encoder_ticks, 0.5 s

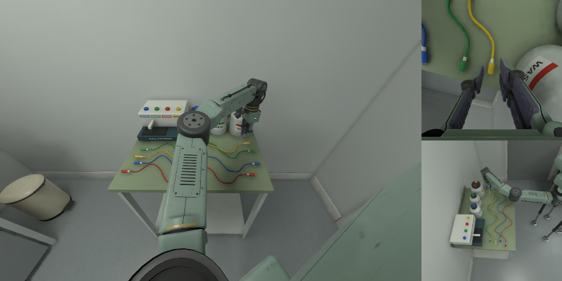R joints 22 101 93 56 -100 -94 25, 651 -508 83, 0 0 -100, 98 -22 0, 26. Torso joints 619. Base. Head -30 41. Camera 229 -42 556, 65 -38 -66, -50 -87 0
2299,3192,3107,2682,905,982,2332,26,619,0,0,2048,1707,2517

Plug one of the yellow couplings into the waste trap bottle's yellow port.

2297,3152,3117,2695,931,1021,2392,26,618,0,0,2048,1707,2517
